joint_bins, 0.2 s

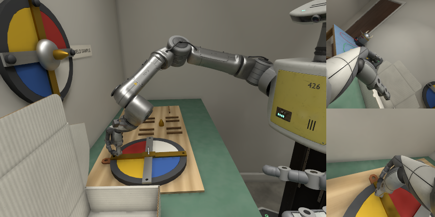R joints 104 41 -116 72 -103 67 -55, 774 -208 51, 23 8 -97, 47 -88 4, 7, tips 17 34 122, 18 67 124, 7 48 71, -11 45 64. L joints 5 29 26 144 -152 59 -81, 538 298 249, 81 -59 2, -58 -81 -9, 104, tips 9 10 133, 25 -112 135, 6 -113 135, -11 -113 131. Torso joints 651. Base. Camera 747 447 452, -26 -90 -34, -96 29 -4

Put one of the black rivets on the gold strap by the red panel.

127 128 128 128 127 128 129 0 128 128 128 128 128 128 128 128 128 128 128 128 128 128 128 128 128 128 128 255 128 128 128 128 128 128 128 128 128 128 128 128 128 128 128 128
